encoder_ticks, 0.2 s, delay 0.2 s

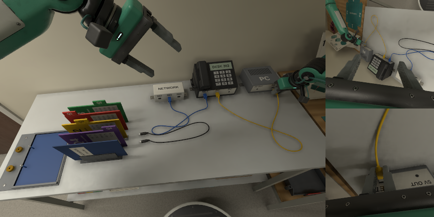R joints 67 61 -87 88 -112 56 -147, 663 -437 34, 34 0 -94, 0 100 0, 14. L joints 102 58 -81 118 126 -64 61, 484 122 416, 0 -70 -71, -1 71 -70, 79. Torso joints 613. Base. Camera 178 134 643, 59 -1 -80, -8 -100 -5
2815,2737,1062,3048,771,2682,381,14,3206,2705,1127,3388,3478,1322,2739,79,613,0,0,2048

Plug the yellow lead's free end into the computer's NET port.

2818,2724,1063,3028,771,2685,374,0,3206,2704,1127,3388,3478,1322,2739,79,613,0,0,2048
